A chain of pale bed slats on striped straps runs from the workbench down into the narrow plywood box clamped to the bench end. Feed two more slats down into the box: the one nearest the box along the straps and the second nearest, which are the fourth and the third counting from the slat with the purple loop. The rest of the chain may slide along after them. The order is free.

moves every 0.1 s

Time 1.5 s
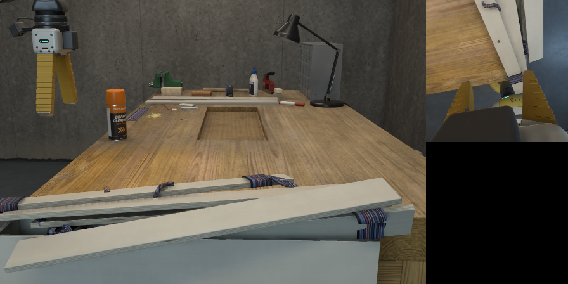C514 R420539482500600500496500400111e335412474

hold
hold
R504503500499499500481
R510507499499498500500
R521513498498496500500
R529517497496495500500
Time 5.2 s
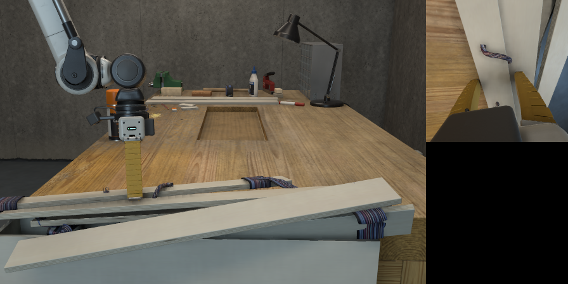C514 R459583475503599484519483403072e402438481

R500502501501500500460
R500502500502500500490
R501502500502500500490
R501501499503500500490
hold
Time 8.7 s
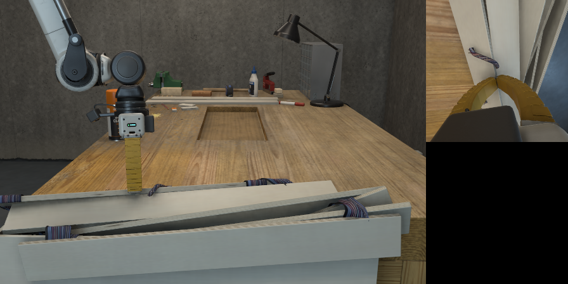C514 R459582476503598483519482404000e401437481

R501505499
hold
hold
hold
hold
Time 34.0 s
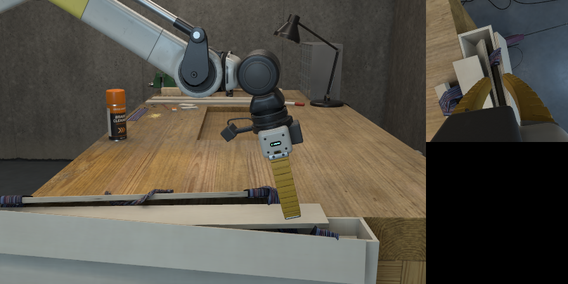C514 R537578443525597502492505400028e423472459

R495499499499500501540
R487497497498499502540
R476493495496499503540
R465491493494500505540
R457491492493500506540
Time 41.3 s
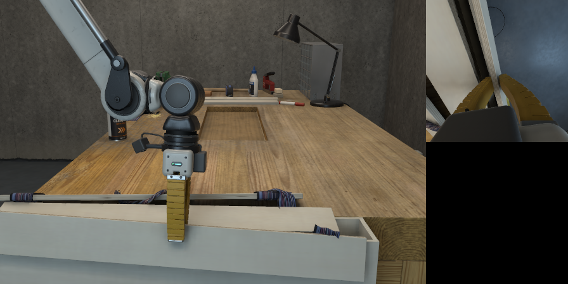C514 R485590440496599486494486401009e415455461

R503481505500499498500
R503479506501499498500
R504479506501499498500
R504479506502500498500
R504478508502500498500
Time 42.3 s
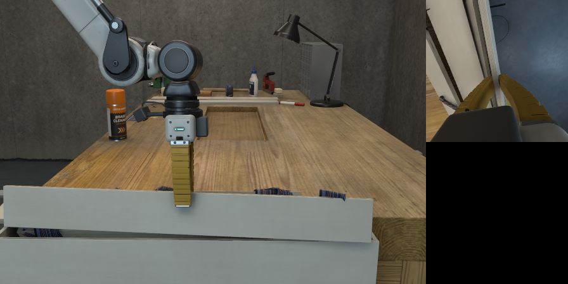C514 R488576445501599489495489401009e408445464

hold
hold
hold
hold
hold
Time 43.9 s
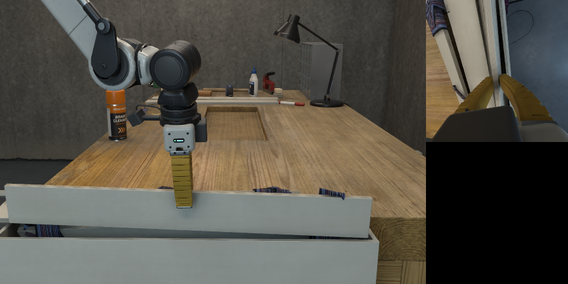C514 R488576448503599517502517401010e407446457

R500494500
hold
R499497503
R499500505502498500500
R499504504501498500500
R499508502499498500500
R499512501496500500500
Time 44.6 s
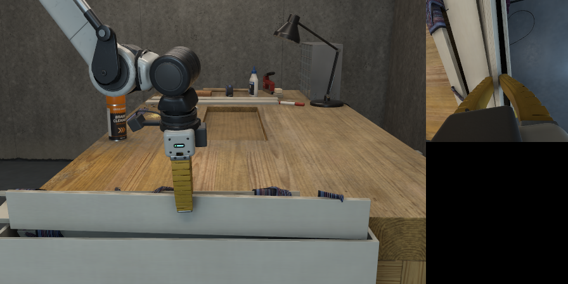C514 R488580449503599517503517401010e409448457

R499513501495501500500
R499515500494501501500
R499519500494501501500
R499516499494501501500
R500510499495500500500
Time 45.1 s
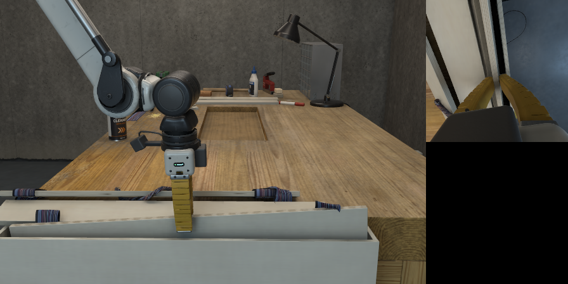C514 R488591449503600506499506400009e414454459

R499502499497500500500
hold
hold
R500495500
R500495500500498500500
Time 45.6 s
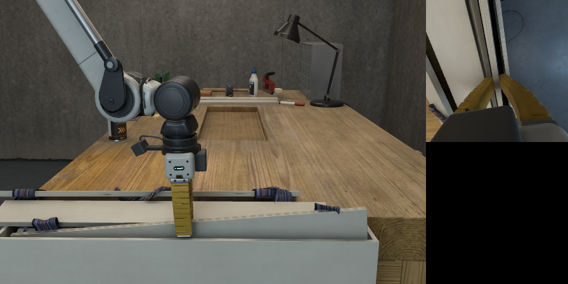C514 R487592449503600504499504400009e415455460

hold
hold
hold
hold
hold
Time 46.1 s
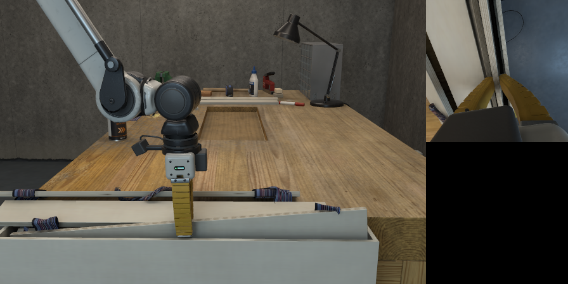C514 R488592449503600504499504400009e415455460

hold
hold
hold
hold
hold
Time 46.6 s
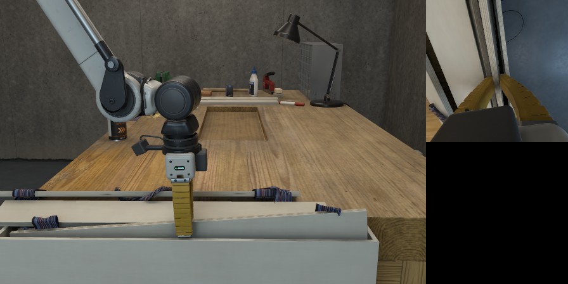C514 R488592449502600504499504400009e415455460

hold
R499500500500499500521
hold
hold
hold
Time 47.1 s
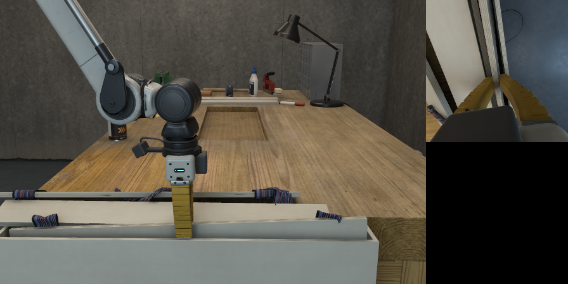C514 R487593449502600503498504400009e415456460

R500496502
hold
hold
hold
hold
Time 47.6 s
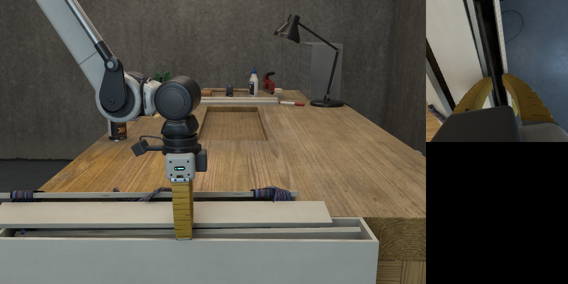C514 R487592448502600503500503400025e415455460

hold
R500493503500501500500
R499485502500501501500
R499474502499502502500
R499469500498503502500
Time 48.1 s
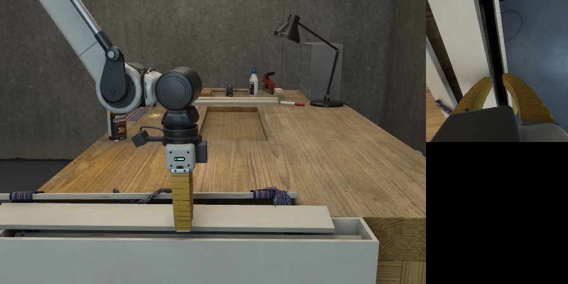C514 R487586449501600502499502400028e412451461

R499473498498502502500
R499480498
R500490499499501501500
hold
hold
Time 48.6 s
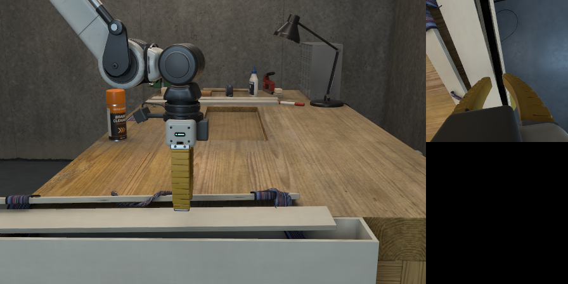C514 R487577448499600500496500400028e409446462

hold
hold
hold
hold
hold
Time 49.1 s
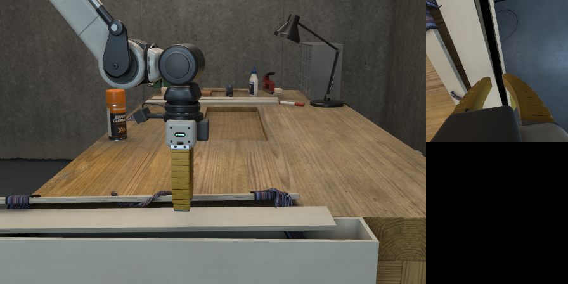C514 R487578448499600500496500400028e409446462

hold
hold
hold
hold
hold
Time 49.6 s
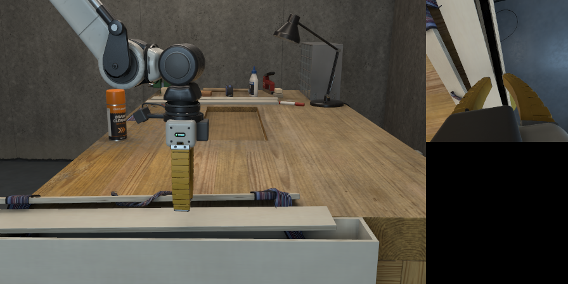C514 R487578448499600500496500400028e409446462

R506501504501499499540
R512502509503499499540
R519504514504498500540
R522506516504498500540
R523508516504498499540
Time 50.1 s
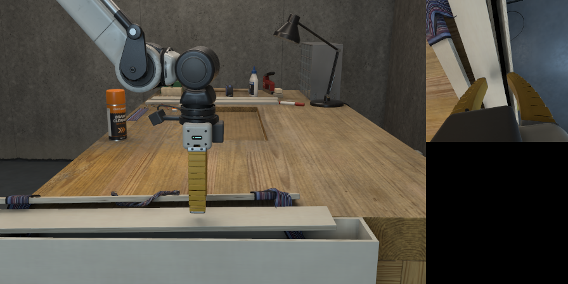C514 R495580454499600505499505400061e412451463

R521509515504498499537
R514512510503499499500
R508515506502500499500
R504516504
R503515505
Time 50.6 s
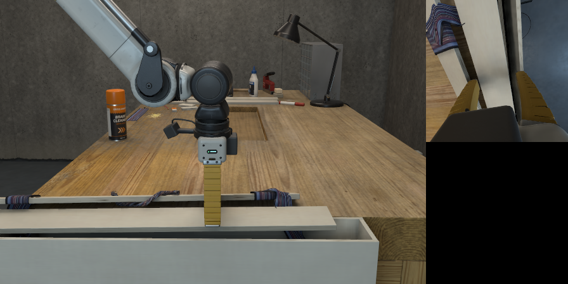C514 R501587458500600509500509400086e417458463

R501510508
R500505509
R500502507
hold
hold
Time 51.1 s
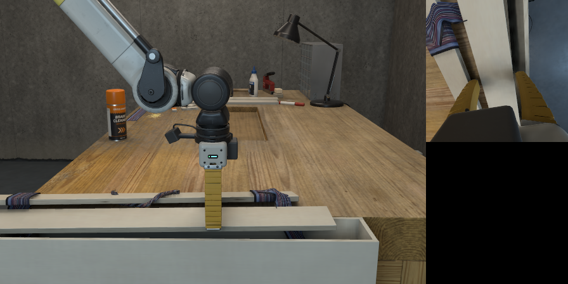C514 R501589460500600509500509400084e419460465

hold
R500503502
R500506502
R500508502
R500509502
hold
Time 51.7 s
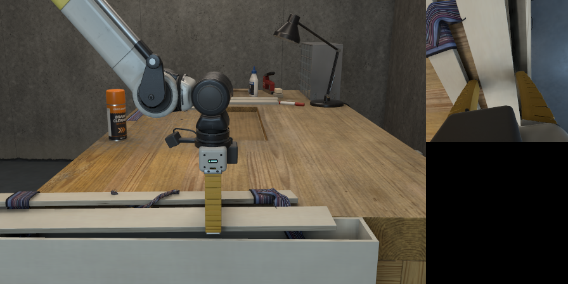C514 R501592461500600509500509400085e420462465

R500503501
hold
hold
R500500500500500500482
hold
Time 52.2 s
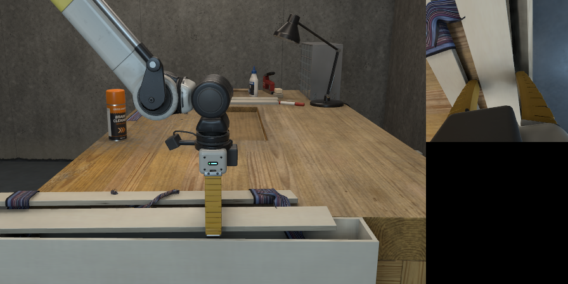C514 R501592461501600509500509400085e420463465

hold
hold
hold
hold
hold
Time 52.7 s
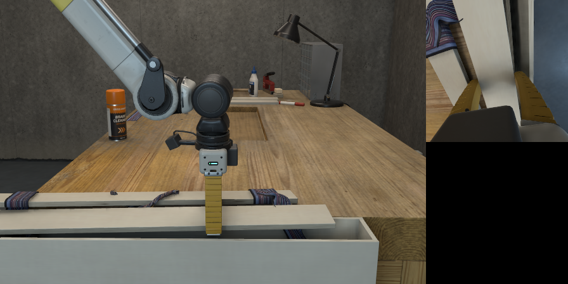C514 R501592461500599510500510401078e420463465

hold
hold
hold
R505500498
R510500498
R517500498
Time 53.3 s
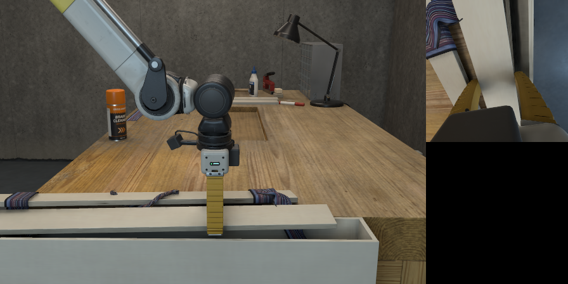C514 R502592461500599510500510401078e420464464

R521500498
R523500499
R524500499
R524500500499501499500
R523500500
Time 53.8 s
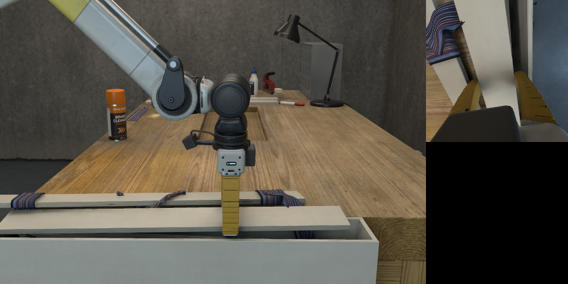C514 R510592460499600509500509400078e423469464

R518500500
hold
hold
hold
hold
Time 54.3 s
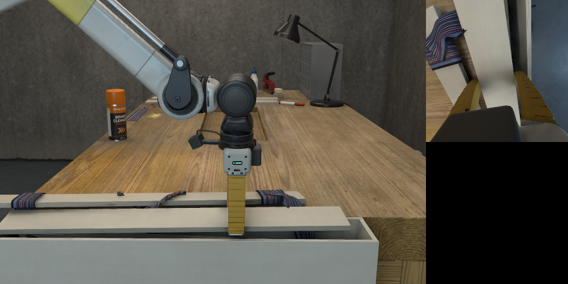C514 R512592460500600509500509400078e424471465

hold
hold
hold
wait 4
R508499499
R506497497500501499500
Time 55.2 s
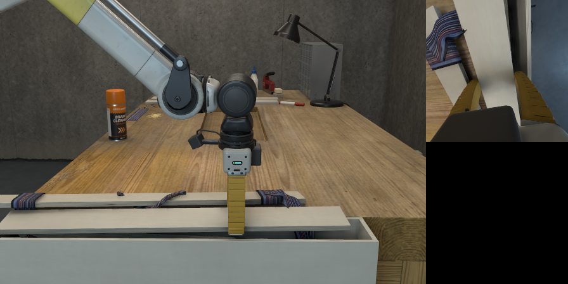C514 R512592460500600509500509400078e423470464

R505496492499502499500
R505496489499502499500
R505497488499502499500
R505498489499502499500
R505497492
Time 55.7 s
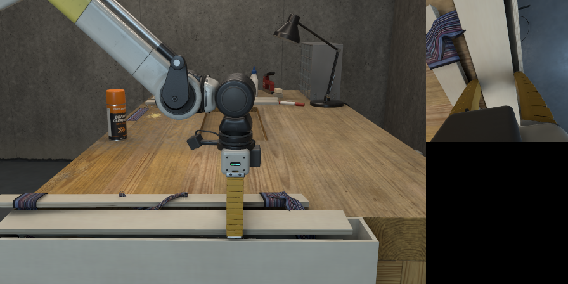C514 R512592455500600507495507400078e423470463

hold
hold
hold
R504498498
R503499499500499500514
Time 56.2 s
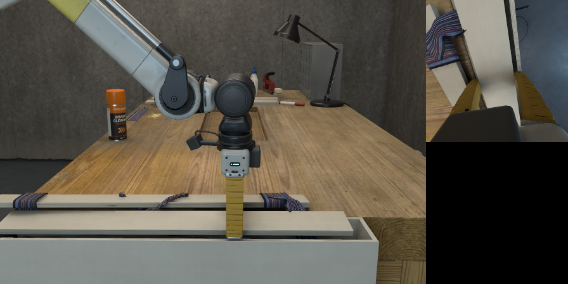C514 R512592455500600507495507400078e423469463

hold
hold
hold
hold
hold
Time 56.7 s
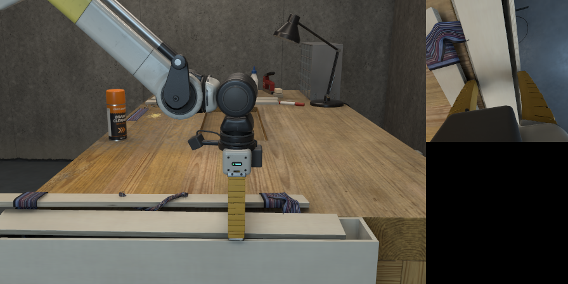C514 R512591455500600507496507400091e423470463

hold
hold
hold
hold
R499493500
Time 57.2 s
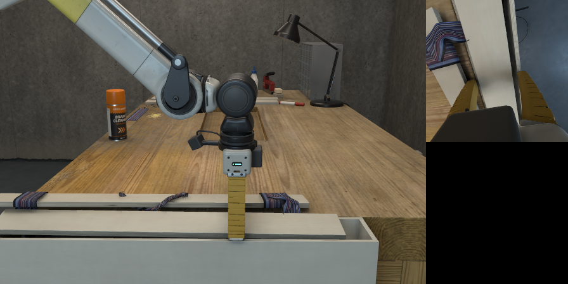C514 R512591455500600507496507400091e423470463

R499485500500501500519
R498475498
R497469497499500500500
R495464493497499500500
R494462492495499500500
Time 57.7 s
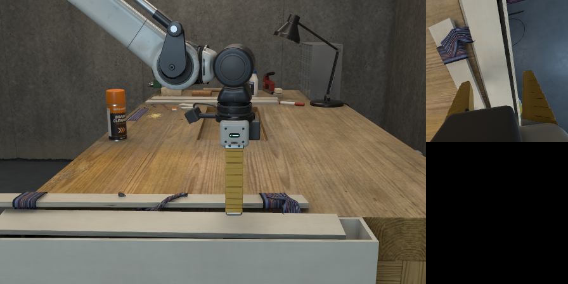C514 R511576453500600504496504400111e418460463

R495469492496500500500
R497480495497500500500
R499491497
hold
R500500500
hold
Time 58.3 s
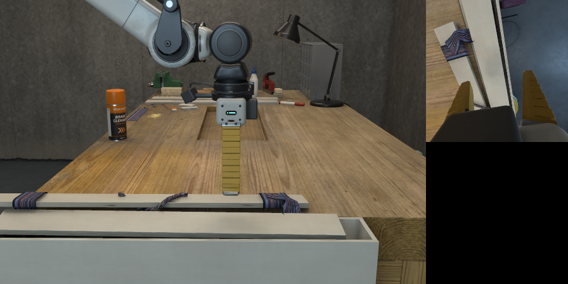C514 R510569451500600500496500400111e415454464

R501500499
R505503496498500499500
R511506491495500498500
R520511484491501495500
R529515477487501493500
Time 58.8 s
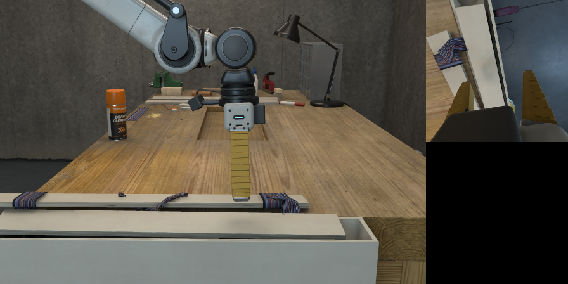C514 R516572446505600491495492400111e417457464

R534519472484501492500
R535519472484502492500
R528518477487501493500
R519517484491501495500
R511518490494500497500
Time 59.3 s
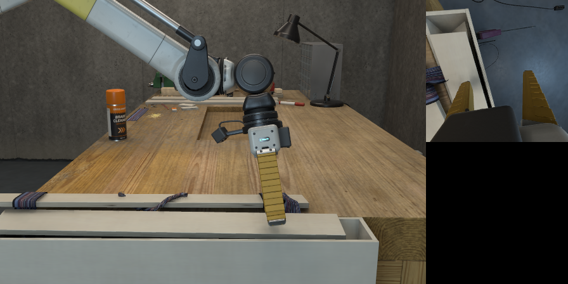C514 R529581435514594470491471405111e424471465

R505518495497500498500
R502518497
R501518498
R501517499
R501515499499500500500
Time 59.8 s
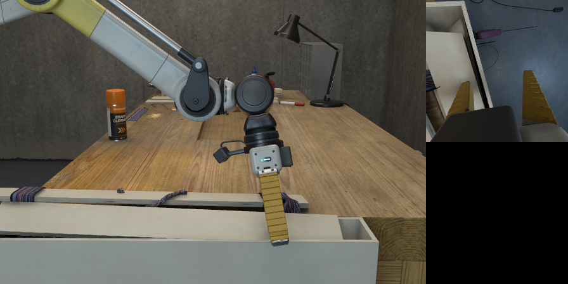C514 R530590433516594470492471405111e426478464

R501511499
hold
hold
hold
hold
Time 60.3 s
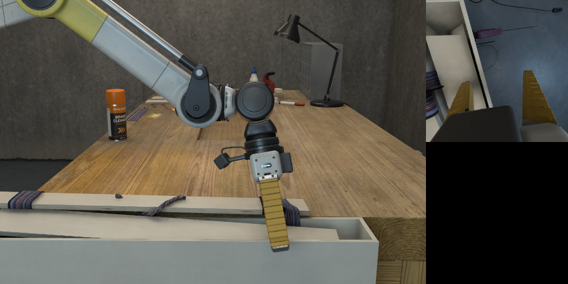C514 R531592433516594468491469405111e427480464

R500505499
R501511498
R501514498
R501513498
R501509498
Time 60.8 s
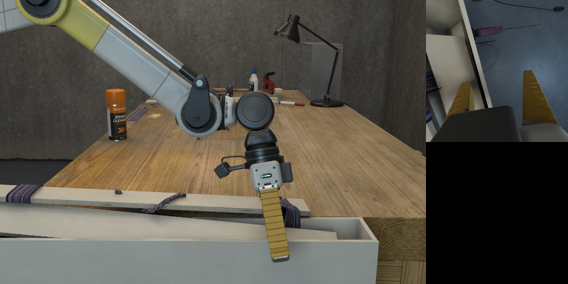C514 R531597433516594469492470405111e427483464

hold
hold
hold
R501506499
R501511500
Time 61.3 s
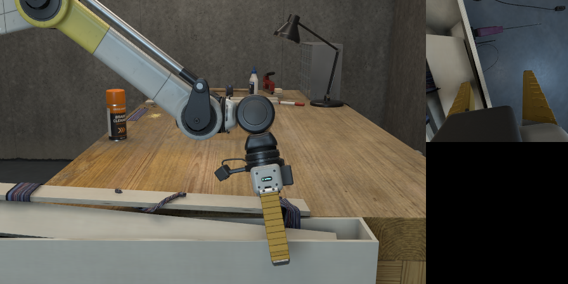C514 R531598432516594469492470405111e428484464

R502516500
R502519500
R502519500
R501516500
R501511500
